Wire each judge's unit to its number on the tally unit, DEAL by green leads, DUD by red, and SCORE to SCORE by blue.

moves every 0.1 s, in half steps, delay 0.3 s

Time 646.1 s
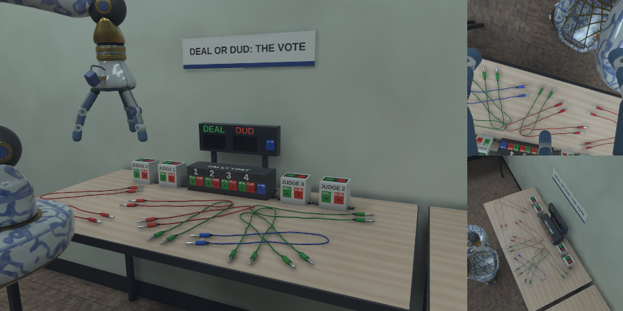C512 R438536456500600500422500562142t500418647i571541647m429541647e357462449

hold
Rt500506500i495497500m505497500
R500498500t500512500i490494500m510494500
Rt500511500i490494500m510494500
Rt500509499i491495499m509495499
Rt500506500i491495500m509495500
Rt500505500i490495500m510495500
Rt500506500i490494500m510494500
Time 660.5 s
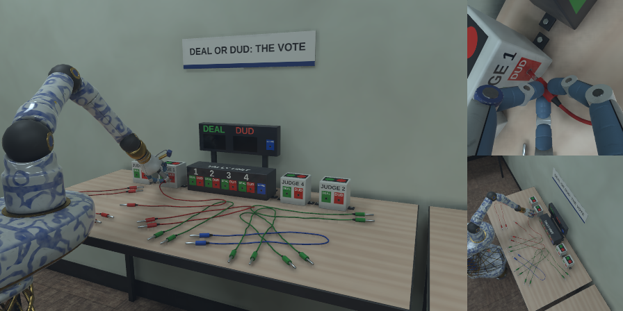C512 R426615640539574555474566429008t500490643i512505644m488505644e367509563

R508500502515498529500
R505498507505498507500
R500500510490500482500
R497500509484500470500t500501500m518494490
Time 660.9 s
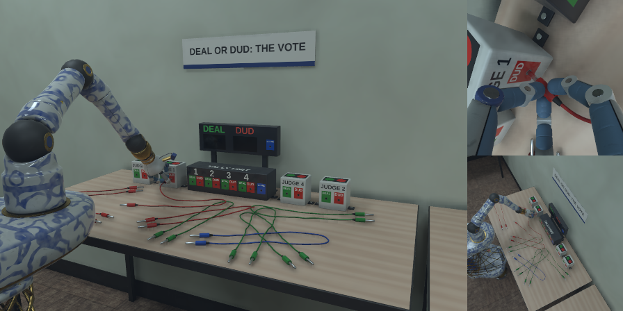C512 R427615640526575561462566435006t500492642i512505644m489505644e384504559

R498498511485500471500m518494489
R502500511498500494500
R506500508510500515500i482495489
R507500503510500518500m518495489
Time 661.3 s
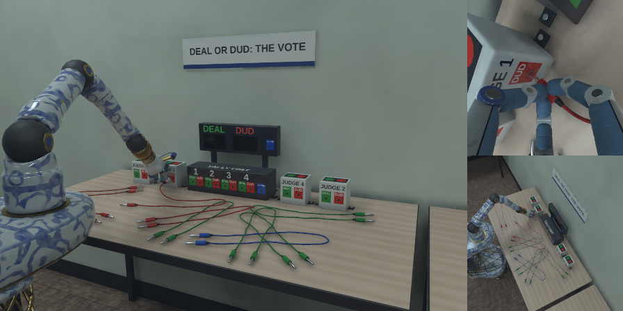C512 R427615640534575557471566431004t500494641i511504643m489505644e372508562

R504498502
Ri481496489
hold
Ri486496492m514496492
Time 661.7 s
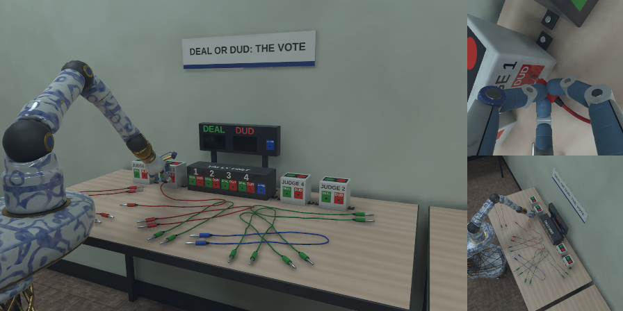C512 R428615641530575559466566433004t500494641i511504643m489504643e379506561

Rt500500499i495499498m505499498
Rt500499500i501500500m499500500
Rt500498500i501501500m499501500
Rt500497501i502501500m498501500
Ri502501500
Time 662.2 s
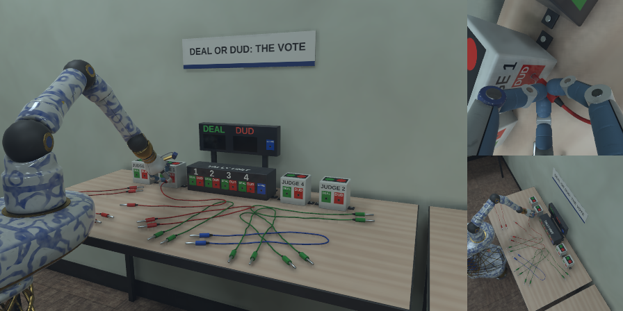C512 R428615641529575559466566433004t500494641i511504643m489504644e379506561

Ri502501500m498501500
Rt500499500i501501500m499501500
hold
R499500498t500495502i501502501m499502501
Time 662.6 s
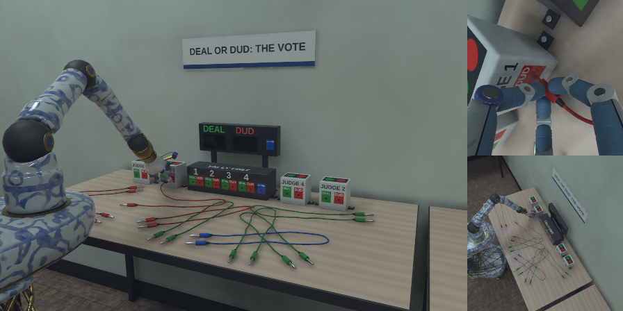C512 R428615642529575560466566433010t500491642i514505644m486506644e379506561

R497502495503500498500t500492503i502503502m498503502
R492506488514500493500t500492504i503504502m497503502e446520513
R490508485527500486500t500494503e415542522
R490508482535500483500i502502501m498502501
R492508481536500482500t500498501i501501501
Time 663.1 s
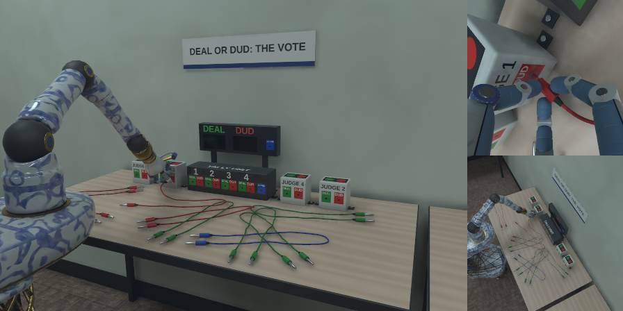C512 R427616641531572563468570436019t500484644i516508645m484508645e374507562

R491508480535500481500
R489508481535500481500t500501501i499500501m501500501
R490510482538500481500t500503499i496498499m503498499
R495508486535500483500t500512495i485492493m514492493
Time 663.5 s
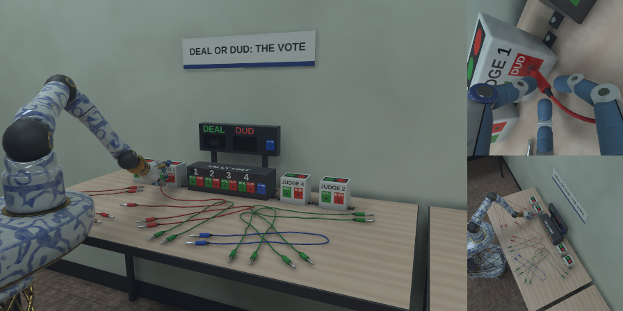C512 R425617638537553576476585453024t500481646i518510646m483510646e361517566

R497504492521500488500t500503499i497498499m503498499
Rt500497502i502501502m498501502
Rt500494503i507504504
Rt500499501i502501502m498501502
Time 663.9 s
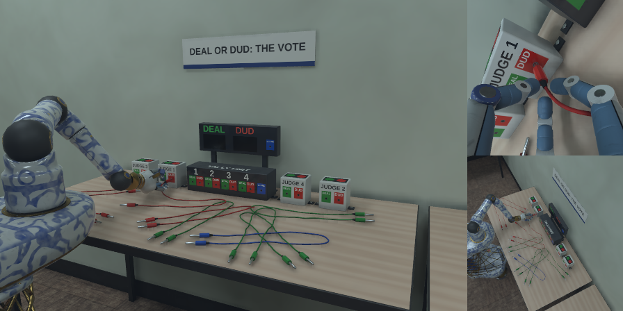C512 R424617635542527587488596476006t500488644i509505643m491505643e350535568

Rt500505500i496498500m503498500
Rm504498500
Rt500505500i495497500m504498500
Rt500501500i499499500m501500500
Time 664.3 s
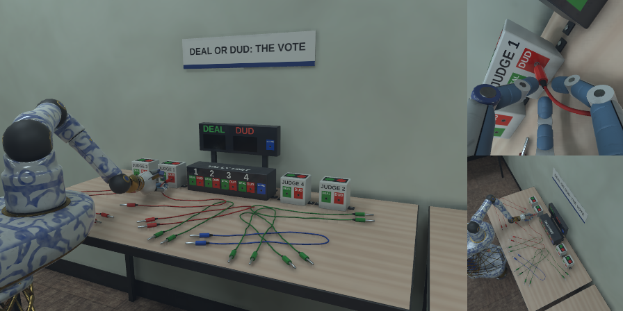C512 R424617635543526587489597477017t500484646i515508647m486508647e350536568

Rt500509495i488493493m512493493
Rt500501500i498499500m502499500
Rt500505498i492496496m507496497
R500500500t500503499i494497497m504498498
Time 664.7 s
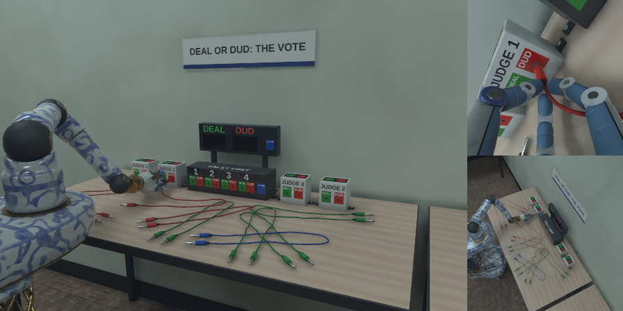C512 R424617634543526587489597477005t500490646i509505646m491505645e350536568

R505498511t500504498
R511498519
R514496524i494496497
R515496529m504497498
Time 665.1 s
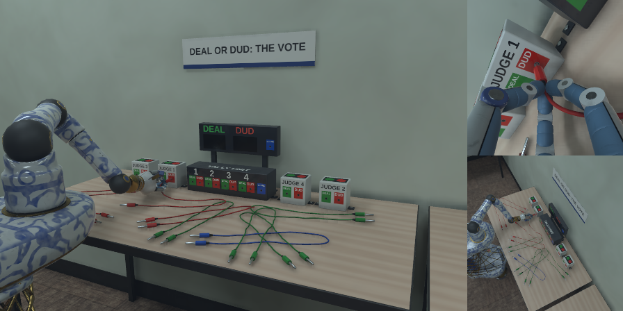C512 R424617635543526587489597477002t500491645i508505646m493504645e350536568

R514496531
R515498529
hold
R509498520t500504499i493494497m506496498
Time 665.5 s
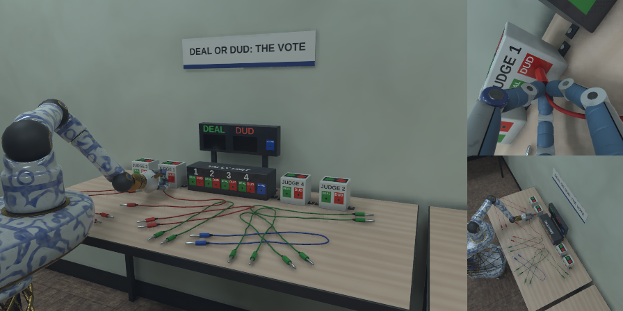C512 R426617638543526587489597476002t500492645i508506645m493505644e352536568

Ri492494496m507495497
Rt500505498i491493495m508494496
R507500517t500506498i490492495m509493496
R502500511t500506497i488492494m510493495
R498500501
R497500499t500502498i493495496m505496497e503500501
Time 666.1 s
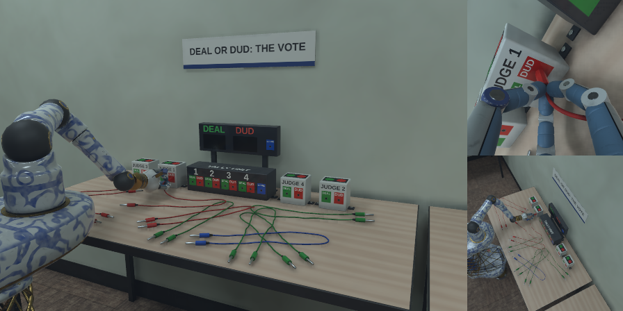C512 R427617639543527586488596476002t500493645i508506645m493506644e352536569

R497500499t500494500i503501499m496501500e503498501
R498500497t500488501i509505501m490505502e500500500
R495496493t500487502i511506502m488506503e496492498
R489478481t500492501m491505502
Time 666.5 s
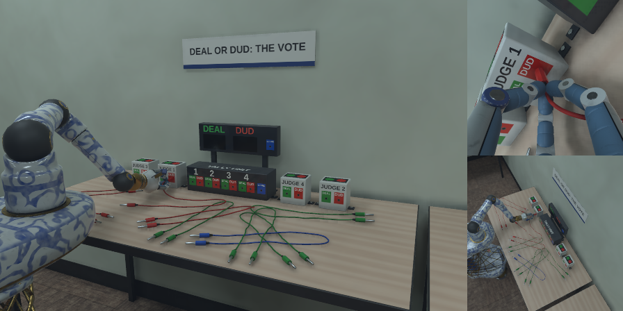C512 R426617638543526587489597477002t500492645i508505645m493505644e352536569

R486460469500496500500i504502501
R486452461494476502500i501500500m499501500
R490456458488454504500
R497468456483436504500
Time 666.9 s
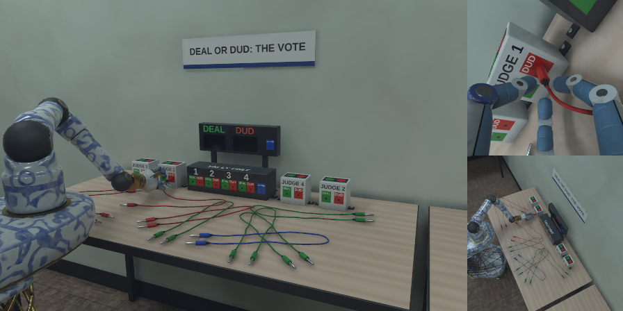C512 R424614635542526587489597477026t500479646i518511647m482510647e350531567

R498478458481424504500
R501490456477420501500
R504496456477420499500
R505500458478418493500
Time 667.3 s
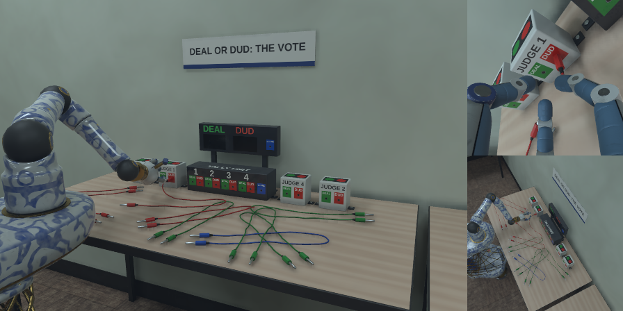C512 R421605626509535593498594465026t500479646i518511647m482511647e362525568

R504504461479418490500e592520500
R504504461480418489500e594490489
R504500461483418485500e590478482
R503500462486418483500e577476478
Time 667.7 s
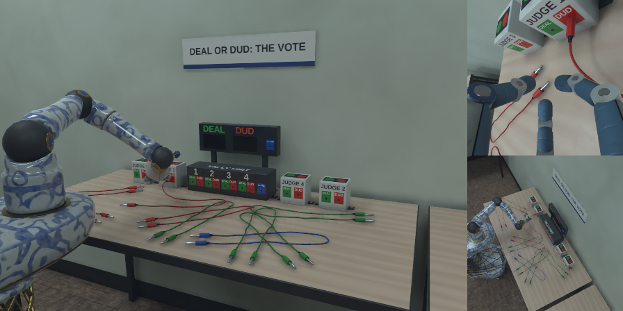C512 R420605617459550576525587457026t500479646i518510647m482511647e379531570

R501500463488418482500e563480478
R501502463491418480500e547482480
R498504462494422477500e530480484
R492510464499426477500e514482493
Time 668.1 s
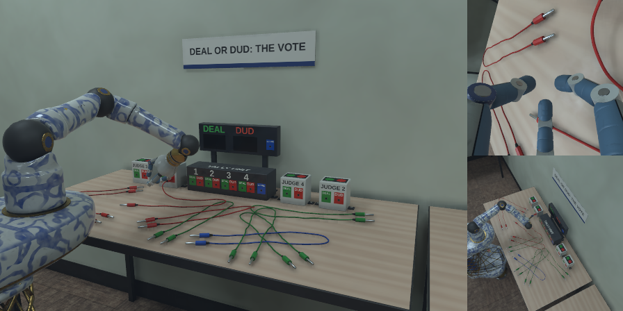C512 R419606608431563535556578472026t500479646i518510647m482511647e396526566

R487518467501430480500e493490500
R480530478501452487500
R474538487500476493500
R481526494
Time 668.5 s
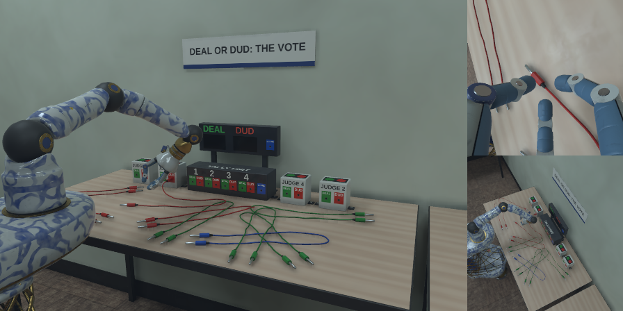C512 R418608599434575494574566508026t500479646i518510647m482511647e399522564

hold
hold
hold
R492508491500514500500
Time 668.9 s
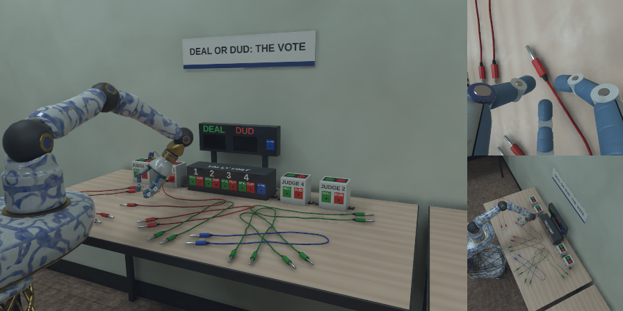C512 R414614596439578484575563521026t500479646i518510647m482511647e395524565

R483516485500528500500
R479518483500534500500
R477518484500534500500
R469522487500528500500
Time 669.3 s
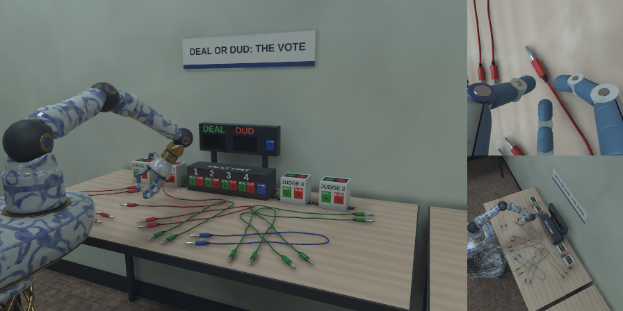C512 R413615595438578488576563515026t500479646i518510647m482511647e394521565

R464526491500520500500
R471526496500510500500
R484520499
R493512500
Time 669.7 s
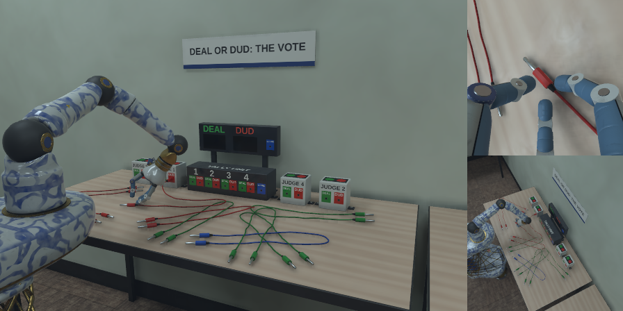C512 R406620592437578502577563497026t500479646i518510647m482511647e391517564

R496510501500500500500t500502501i498501501m501501501
R497510499t500501500i498502500m501502501
Rt500505498i494500498m505500499
R497508499t500509496i490498496m509498497
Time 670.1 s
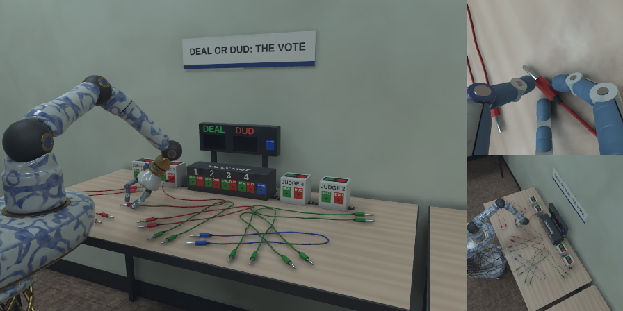C512 R404623592437578504577563495022t500479646i517507645m483507645e390518565

R498508501t500506497i493500498m506500498
Rt500506498i491498497m508499497
R498504501m509499497
R498496501
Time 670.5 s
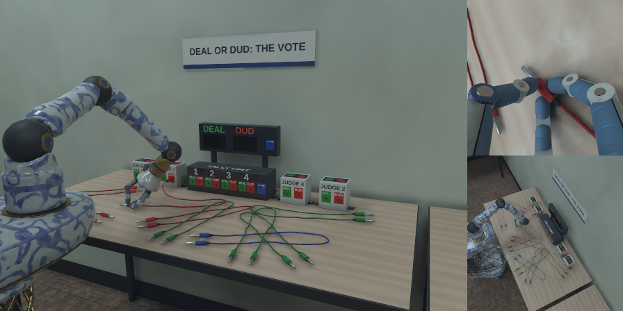C512 R403624592437578504577563495013t500484645i513504643m487504643e390518565

R498484501
R500466500
R500456500t500501500i490498496m509498496
R500470500
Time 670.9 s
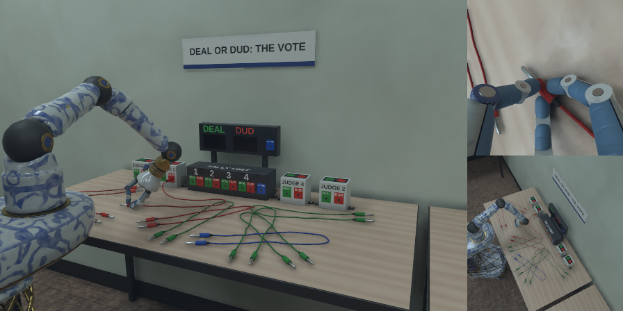C512 R403623592437578504577563495011t500487644i513504644m487504644e390517565

R500490500i490498495m510498495
hold
hold
R503474501500504500500t500501499i489498495m511498495e492486496
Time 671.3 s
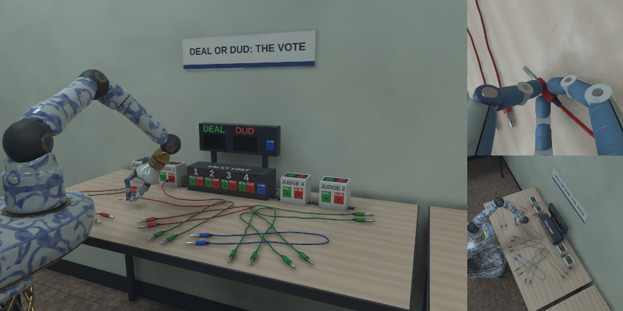C512 R403617592437578504578563495010t500488644i512504644m487504644e389513563

R512452504500514500500e492470488
R533454509500534500500i488498494
R555470516501554502500
R566482518502568503500m512498494
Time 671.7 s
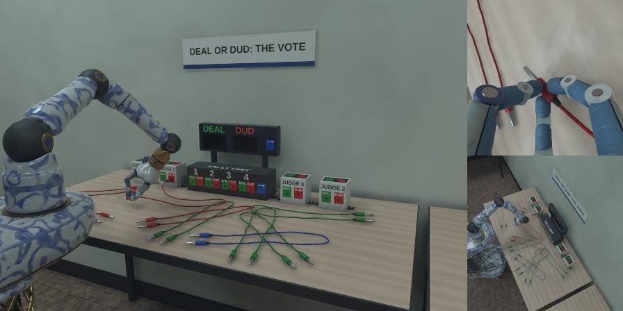C512 R404613592437578506577563493010t500488644i512504644m487504644e388510562

R566490518502572503500
R562494520501576502500e508482487
R561498518501578502500e498482489
R557498519503576501500m512499494e492480491
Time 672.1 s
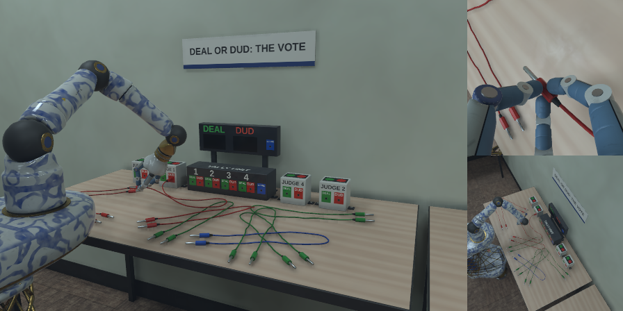C512 R416607597444577531567564463010t500488643i512504644m488504644e393505558

R557498519503576501500i487499494e484478491
R558500521502578499500t500500501
R559502522502578499500
R559504525503578498500m513499494
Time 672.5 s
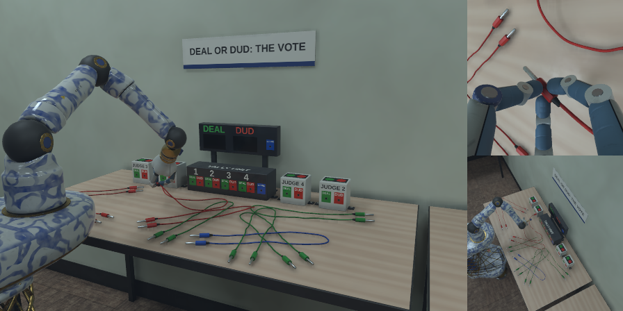C512 R430606602469575558535566433009t500488643i512504644m488504644e392501556

R558506528503574498500
R555516535502570499500t500500499
R553524541502562499500
R539534546501540497500
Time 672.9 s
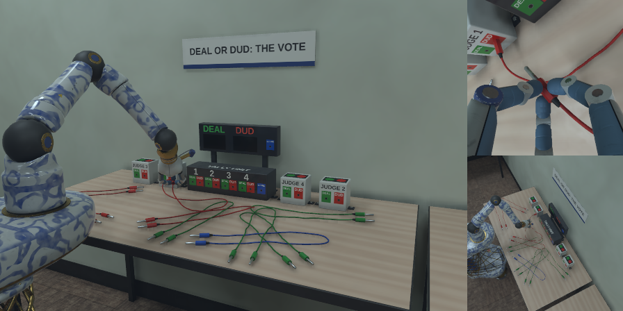C512 R444607607505574567493567426010t500488644i512505644m488505644e387499556

R527536542501518497500t500499500
R514524527t500499501i487498493
R502510511t500503499i491497496m509497496
hold
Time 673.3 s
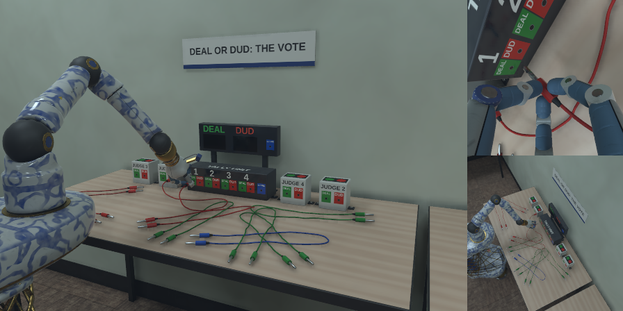C512 R455613615529574561467567434010t500488643i512505644m488505644e385507561

Rt500503498i491497495
Ri490497495m510498495
R501500502499500498500t500501499
R503500508497500492500i490498495
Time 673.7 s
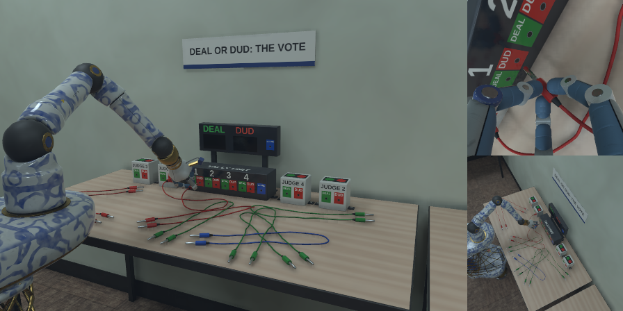C512 R456615618530574560466568434009t500489643i512504644m487504644e385508562

R504498517493500486500
R504498519491500484500
R504498517491500484500i489498495
R504498517495500489500m511499495
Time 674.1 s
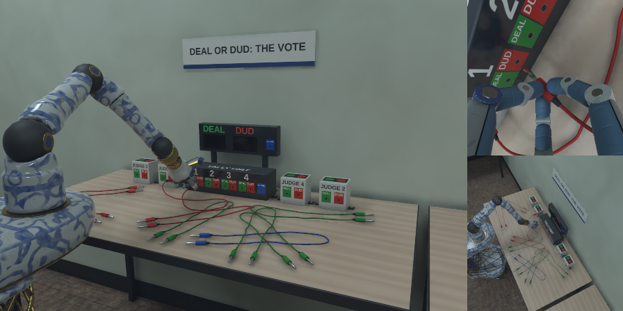C512 R456615619533574559469568433009t500489642i512504644m487504644e383510563

R504498517
R506500513i489499495
R504500509
Rt500500501
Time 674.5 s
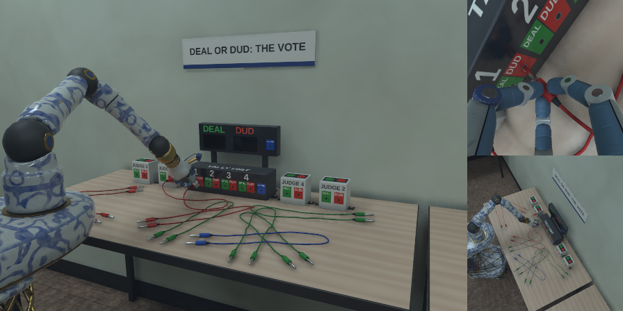C512 R457615622540573556475567430009t500489642i512504644m488504644e380512564

hold
hold
Ri488498494
R501500502501500502500t500502499i486497493m514498493
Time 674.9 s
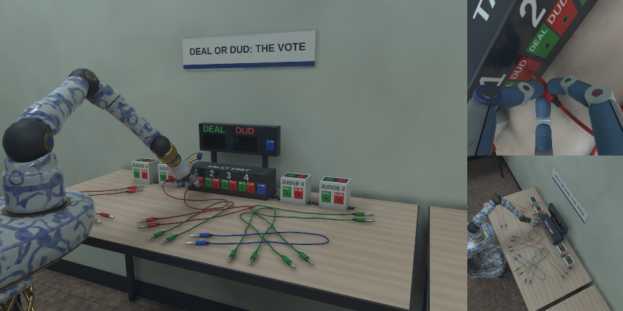C512 R458615624540573556475567430009t500489643i512505644m488504644e380512564

R504500502507500514500t500505497i482495489m518495490
R508500502514500527500t500505497i481494489
R508500502517498532500m519495489
R507500503515498529500i481494489
R503498505503500508500t500502499
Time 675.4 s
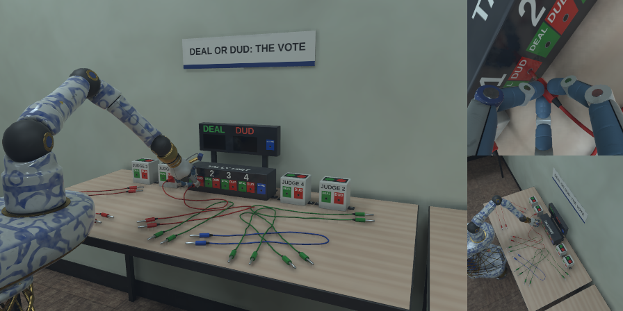C512 R458615624535574558470567432007t500491642i511505644m488505644e387510562

R501498509490500482500m519494489
R498498511482500471500
R498498511483500473500i481495488
R504500509498500494500i480495488
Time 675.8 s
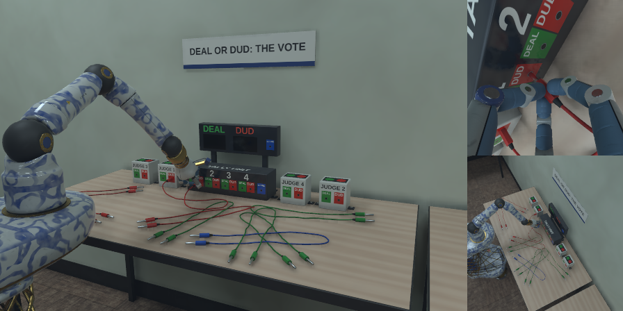C512 R459615625526574562463567436006t500492641i511505644m488505644e391510561

R505500507510500515500t500501500m520494488
R507500503510500515500
Rm520495488
hold
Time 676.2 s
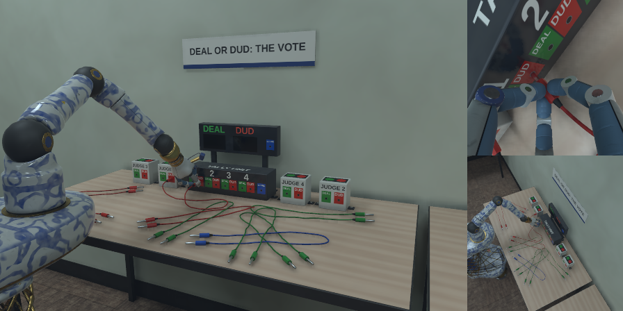C512 R459615626534574558470567432006t500492641i511505644m488505644e389510562

hold
Ri485495492m515495492
R500500500t500501500i494499498m506499498
R499500498t500499500i501500500m499500500
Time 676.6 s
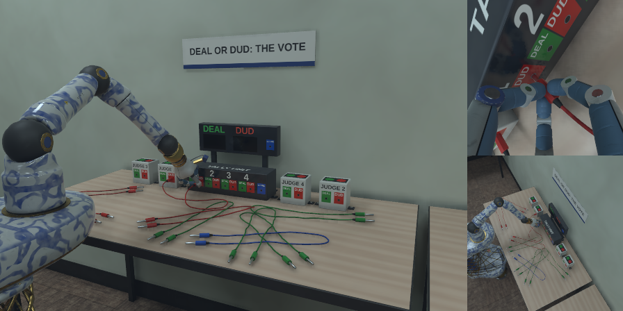C512 R459615626531574560467567434006t500492642i511505644m488505644e390510562

R498500497503500501500i501501500m499501500
R493506490514500495500t500497500i501501500m499501500
R490510485527500486500
R489508484534500482500i500501499
R490506482535498481500
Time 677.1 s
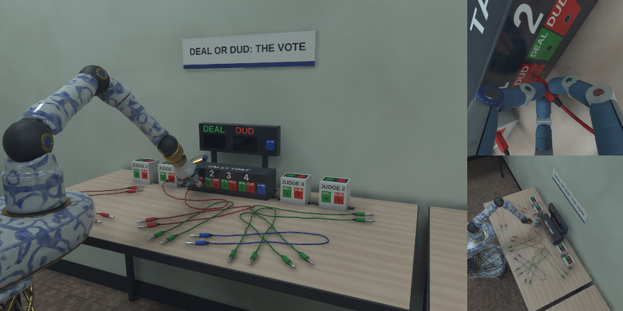C512 R459615625531572562467569435010t500491642i513505644m486506644e388512563

R491508480535498481500i499501499
R491510480536500482500t500493504i502503502m498503502
R492508481536500482500t500499501i495498498m507498497
R494508485532500483500t500509496i484492491m517491490
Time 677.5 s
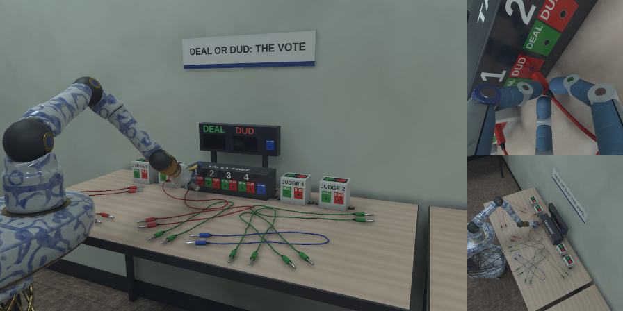C512 R457616622538552577477586454012t500489642i513506644m486506644e380524568

R495506493521500488500t500498501i500501501m501500500
Rt500504499i495498498m505497498
Rt500490505i509507506m491507506
Rt500496503i505504504m495504504
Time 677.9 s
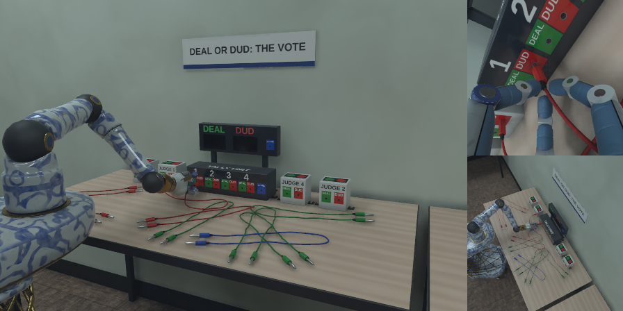C512 R456617619543528586488596475002t500491642i508503641m492503642e379536571

Rt500499503i502502504m499502504
Ri497499501m503498501
Rt500505500i495497500m505497500
Rt500504498i495497497m505497497
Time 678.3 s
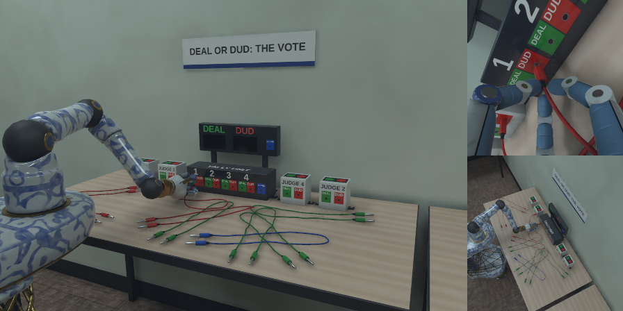C512 R456617619543526587489597477016t500484646i514508646m487508646e379537571

Rt500514493i483490489m518490489
R501498502t500503498i495497497m505497497
R506498508t500503499i494497497m506497497
R510496518i494497498
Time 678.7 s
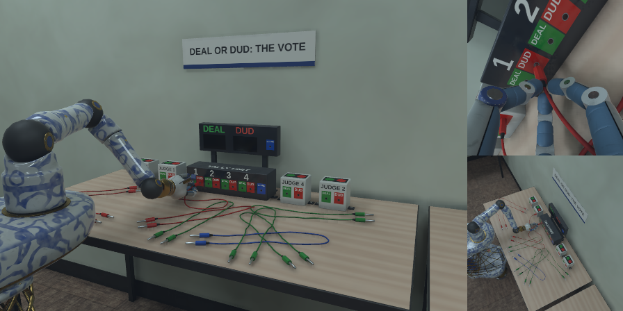C512 R456617619543526587489597477004t500490646i509505646m492505646e379537571

R511496524
R512494528m505497498
R513496533
R514498531
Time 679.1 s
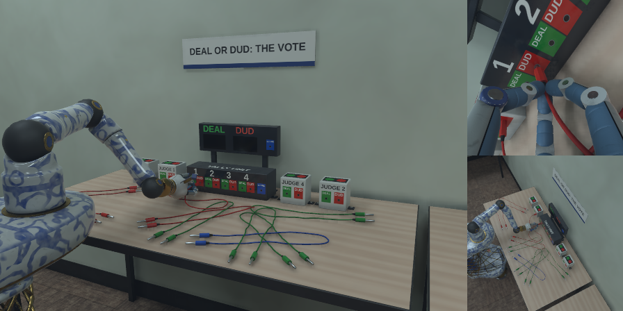C512 R457617620543526586489597477002t500491645i509505645m493504645e380537571

hold
Rt500503499i493496497m506496497
Ri492495496m507495496
Rt500504498i491494496m508494496
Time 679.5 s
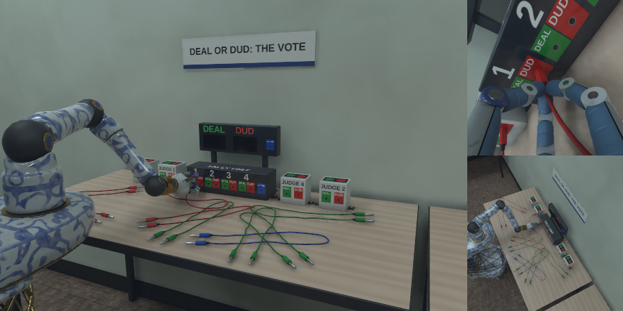C512 R458617623543526586489597476002t500492645i509505645m493505645e380537570

Rt500505497i490494495m509494495
R504498509i489493495m510493495
R500498500t500506497
R498500497t500501499i494496497m506496497
R498498497t500493501i503501500m496502500
R498498497t500488502i509505501m490506501
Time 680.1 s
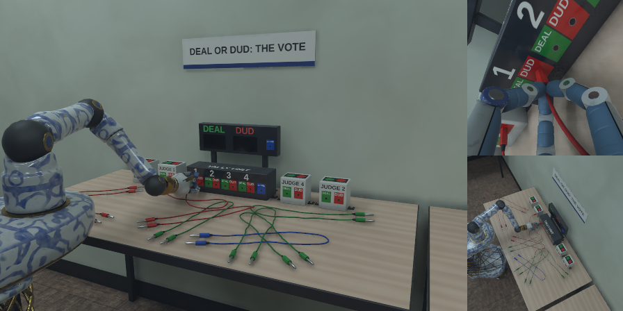C512 R458617623543526586489597476002t500492644i508505645m493505645e380537571

R494494492t500488502i510506501m488507501
R487476477i509505501m491505502
R477454467498502501500i504502501
R454442469490512507500e448410485
